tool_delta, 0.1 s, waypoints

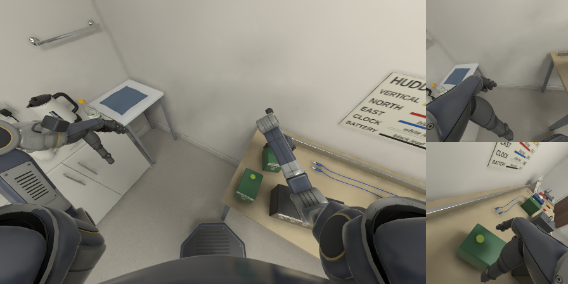R 325 603 395, 1 99 10, 99 0 -10, 96, tips 15 -12 123, 24 101 126, 6 106 125, -10 40 66, -21 39 59. L -308 376 261, 34 94 1, 1 0 -100, 96, tips 15 12 123, 21 -106 124, 4 -106 125, -13 -107 122, -28 -104 102. Base. Camera 766, 0 81 58, 100 0 0

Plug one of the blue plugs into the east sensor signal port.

R503518503500489508500t500500500i500503499m499500500r500500500l500500500 L500501500 B500499500
